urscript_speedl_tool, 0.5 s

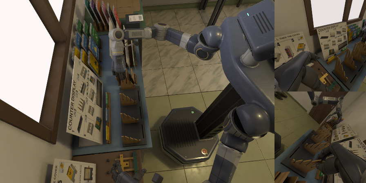R -97 806 552, -4 99 -11, 13 -11 -99, 0, tips 15 39 124, 23 53 125, 7 53 125, -9 40 60, -20 37 56. L -39 746 63, 7 83 56, 97 9 -24, 96, tips 15 12 123, 21 -106 124, 4 -106 125, -13 -107 122, -28 -104 102. Base. Camera 1750, -1 87 49, 100 1 0

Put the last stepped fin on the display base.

speedl(in_tool([-0.018, -0.001, 0.019, 0.00, 0.11, -0.01]), a=5) # right
rq_move(255) # right
set_thumb([0.000, 0.000, 0.000]) # right
set_index([0.000, 0.000, 0.000]) # right
set_middle([0.000, 0.000, 0.000]) # right
set_ring([0.000, 0.000, 0.000]) # right
set_little([0.000, 0.000, 0.000]) # right
speedl(in_tool([0.000, 0.000, 0.000, 0.00, 0.00, 0.00]), a=5) # left
rq_move(0) # left
set_thumb([0.000, 0.000, 0.000]) # left
set_index([0.000, 0.000, 0.000]) # left
set_middle([0.000, 0.000, 0.000]) # left
set_ring([0.000, 0.000, 0.000]) # left
set_little([0.000, 0.000, 0.000]) # left
set_base([0.000, 0.000, 0.000])
